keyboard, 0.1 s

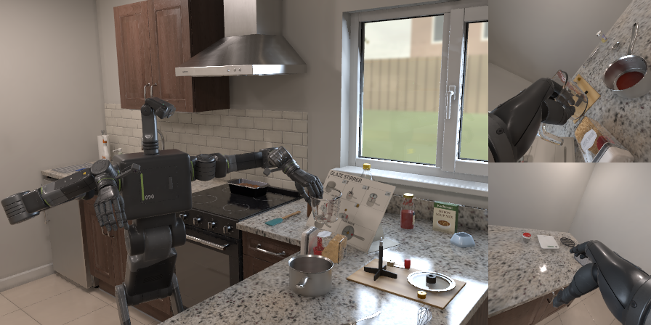R -377 440 1313, 35 88 -31, 7 -36 -93, 96, tips 15 -12 123, 21 106 124, 4 106 125, -13 107 122, -28 104 102. L 244 493 1682, 32 95 -8, -55 26 79, 0, tips 16 -46 122, 20 -63 125, 4 -56 125, -13 -57 120, -27 -62 110. Base. Camera 744, 0 19 98, 100 3 0

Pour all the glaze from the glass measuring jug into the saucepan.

L> a3 r1 w3 k2 q2 thumb -1 0 0 little 1 0 0
